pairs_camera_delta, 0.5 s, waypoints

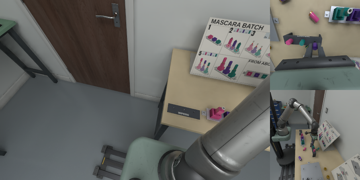R 635 25 566, -1 54 84, -99 -9 5, 17. Base. Camera 1458, 0 -53 -85

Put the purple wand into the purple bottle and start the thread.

position x=-54 y=-35 z=-94 rotation rx=+0.4 ry=-28.1 rz=-44.9 grip=-5 | base forward=+0 left=+0 turn_left=+0.0
